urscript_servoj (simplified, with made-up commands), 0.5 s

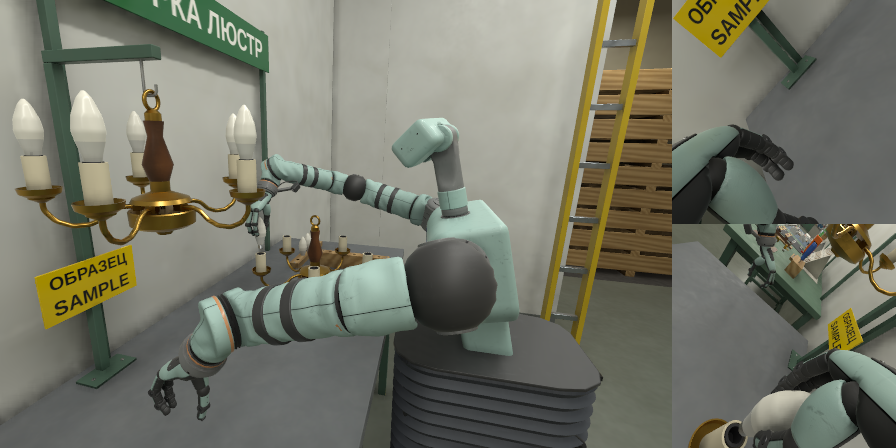R joints 111 42 -69 61 143 -85 -10, 622 -18 238, 0 2 -100, 20 98 2, 28, tips 13 19 104, 20 60 105, 5 59 105. L joints 47 114 -51 108 104 -37 30, 498 482 86, 0 -1 -100, -100 0 0, 45, tips 12 -10 104, 20 -68 105, 6 -68 105. Torso joints 153. Base. Camera 162 852 498, 25 -94 -24, -97 -26 2
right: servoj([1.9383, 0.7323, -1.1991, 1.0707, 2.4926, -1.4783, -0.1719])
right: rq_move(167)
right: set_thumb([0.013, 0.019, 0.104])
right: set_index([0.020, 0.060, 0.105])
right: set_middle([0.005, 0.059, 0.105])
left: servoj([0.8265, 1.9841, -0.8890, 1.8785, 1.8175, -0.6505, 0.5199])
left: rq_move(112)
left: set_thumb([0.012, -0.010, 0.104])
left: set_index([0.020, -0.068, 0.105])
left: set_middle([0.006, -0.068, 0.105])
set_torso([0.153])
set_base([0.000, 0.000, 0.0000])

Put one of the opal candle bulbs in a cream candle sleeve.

right: servoj([1.9249, 0.7408, -1.2013, 1.0979, 2.4688, -1.4569, -0.1745])
right: rq_move(213)
right: set_thumb([0.015, 0.036, 0.100])
right: set_index([0.019, 0.051, 0.103])
right: set_middle([0.005, 0.053, 0.103])
left: set_thumb([0.012, -0.011, 0.104])
left: set_index([0.020, -0.069, 0.105])
left: set_middle([0.005, -0.068, 0.105])
set_base([0.000, 0.000, 0.0006])
